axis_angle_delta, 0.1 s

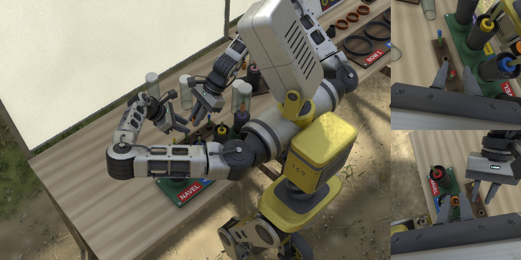R 302 154 208, 7 55 -83, 99 -13 0, 15. L 368 144 109, -34 -59 -73, -87 50 0, 31. Base. Camera -386 707 1261, 49 -39 -78, -65 -76 -3

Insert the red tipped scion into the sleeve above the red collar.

right position: -2.0 5.1 -0.2; rotation: 0.13 -0.09 0.99 3.0; gripper: 0.0
left position: 0.0 0.0 0.0
base: 0.0 0.0 0.0
